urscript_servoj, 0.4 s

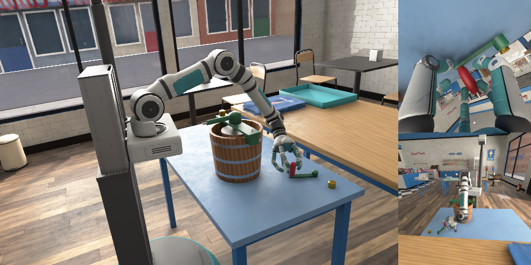R joints -10 64 81 -55 68 144, 627 -97 767, -10 -79 -61, -7 -60 79, 56, tips 0 -38 147, 36 -12 147, 18 31 147, -20 28 146, -36 -12 146. Torso joints 645. Base. Camera 38 -1109 1412, 18 91 -37, 97 -23 -10
servoj([-0.1680, 1.1204, 1.4118, -0.9593, 1.1925, 2.5130])
rq_move(165)
set_thumb([0.000, -0.038, 0.147])
set_index([0.036, -0.012, 0.147])
set_middle([0.018, 0.031, 0.147])
set_ring([-0.020, 0.028, 0.146])
set_little([-0.036, -0.012, 0.146])
set_torso([0.645])
set_base([0.000, 0.000, 0.0000])

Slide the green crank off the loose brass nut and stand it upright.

servoj([-0.1437, 1.0547, 1.4676, -0.8887, 1.0868, 2.4605])
rq_move(160)
set_index([0.037, -0.012, 0.147])
set_middle([0.021, 0.032, 0.147])
set_ring([-0.021, 0.030, 0.146])
set_little([-0.037, -0.012, 0.146])
